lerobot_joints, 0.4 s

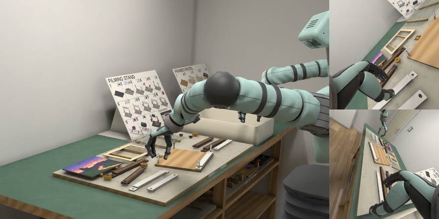R joints 69 103 -60 122 124 -49 -6, 456 -291 132, 0 1 -100, 64 77 1, 60, tips 13 3 105, 17 76 106, 4 76 105. L joints 104 80 -100 113 76 -59 88, 566 268 95, 0 0 -100, -100 -3 0, 30, tips 12 -18 104, 18 -61 105, 4 -61 105. Torso joints 175. Base. Camera -177 1552 560, 48 -85 -20, -86 -50 4
{"right_j1.pos": 68.9, "right_j2.pos": 102.8, "right_j3.pos": -60.2, "right_j4.pos": 121.6, "right_j5.pos": 124.5, "right_j6.pos": -49.2, "right_j7.pos": -6.3, "right_grip.pos": 75, "right_thumb_x.pos": 12.6, "right_thumb_y.pos": 2.8, "right_thumb_z.pos": 104.7, "right_index_x.pos": 17.3, "right_index_y.pos": 75.6, "right_index_z.pos": 105.8, "right_middle_x.pos": 3.8, "right_middle_y.pos": 75.5, "right_middle_z.pos": 105.5, "left_j1.pos": 103.9, "left_j2.pos": 80.4, "left_j3.pos": -100.2, "left_j4.pos": 112.9, "left_j5.pos": 76.2, "left_j6.pos": -59.1, "left_j7.pos": 88.2, "left_grip.pos": 37, "left_thumb_x.pos": 12.2, "left_thumb_y.pos": -18.1, "left_thumb_z.pos": 104.1, "left_index_x.pos": 17.8, "left_index_y.pos": -60.6, "left_index_z.pos": 105.2, "left_middle_x.pos": 4.0, "left_middle_y.pos": -60.8, "left_middle_z.pos": 104.9, "t1.pos": 175.3, "forward.pos": 0.0, "left.pos": 0.0, "turn_left.pos": 0.0}

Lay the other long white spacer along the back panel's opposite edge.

{"right_j1.pos": 68.9, "right_j2.pos": 102.8, "right_j3.pos": -60.2, "right_j4.pos": 121.6, "right_j5.pos": 124.5, "right_j6.pos": -49.3, "right_j7.pos": -6.2, "right_grip.pos": 75, "right_thumb_x.pos": 12.7, "right_thumb_y.pos": 2.6, "right_thumb_z.pos": 104.7, "right_index_x.pos": 17.5, "right_index_y.pos": 75.3, "right_index_z.pos": 105.0, "right_middle_x.pos": 3.9, "right_middle_y.pos": 75.7, "right_middle_z.pos": 105.5, "left_j1.pos": 96.8, "left_j2.pos": 81.3, "left_j3.pos": -100.5, "left_j4.pos": 107.4, "left_j5.pos": 70.4, "left_j6.pos": -49.7, "left_j7.pos": 80.5, "left_grip.pos": 37, "left_thumb_x.pos": 12.3, "left_thumb_y.pos": -17.8, "left_thumb_z.pos": 104.1, "left_index_x.pos": 17.7, "left_index_y.pos": -60.7, "left_index_z.pos": 105.2, "left_middle_x.pos": 4.0, "left_middle_y.pos": -60.0, "left_middle_z.pos": 104.9, "t1.pos": 175.3, "forward.pos": -0.1, "left.pos": -0.1, "turn_left.pos": 0.0}
